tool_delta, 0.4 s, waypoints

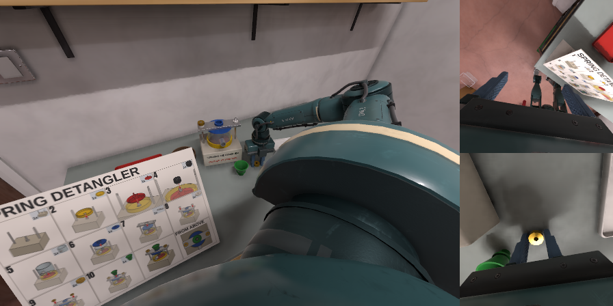R 118 537 541, 0 100 0, 97 0 22, 31. L -482 161 9, 0 100 0, 63 0 78, 110. Base. Head -51 41. Camera 551, 0 66 75, 100 0 0

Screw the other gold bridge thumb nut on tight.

R500500493500500500489 B500500500 E501500
